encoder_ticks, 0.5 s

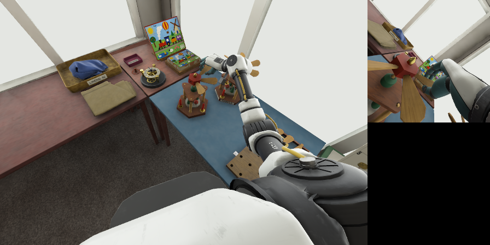R joints 32 29 77 66 -52 -52, 658 -354 238, 54 13 -83, 69 51 52, 20, tips 15 30 124, 24 64 125, 6 66 125, -10 43 56, -22 42 51. Torso joints 442. Base. Camera 59 -28 732, 52 -18 -83, -32 -95 0
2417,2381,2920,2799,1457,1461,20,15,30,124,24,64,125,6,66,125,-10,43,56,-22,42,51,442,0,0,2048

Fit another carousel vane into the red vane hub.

2404,2377,2944,2786,1458,1478,6,15,48,119,22,54,122,6,56,121,-10,43,56,-22,42,51,442,0,0,2048
